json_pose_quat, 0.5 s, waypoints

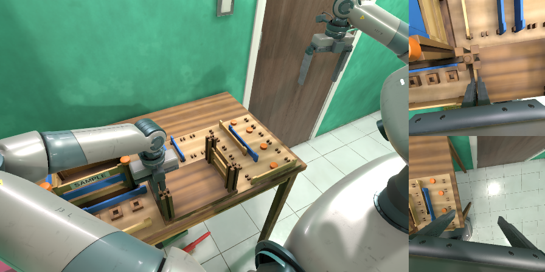R 506 -499 264, 0 0 -100, -37 -93 0, 128. L 501 185 52, 0 0 -100, -9 -100 0, 6. Camera 61 303 713, 62 -40 -68, -54 -84 1
{"right": {"position": [0.506, -0.499, 0.264], "rotation": [0.001, -0.982, 0.186, 0.001], "gripper": 0.128}, "left": {"position": [0.501, 0.185, 0.052], "rotation": [0.001, -0.999, 0.046, 0.000], "gripper": 0.006}}

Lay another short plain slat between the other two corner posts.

{"left": {"position": [0.510, 0.185, 0.124], "rotation": [-0.001, -0.999, 0.047, -0.001], "gripper": 0.022}}
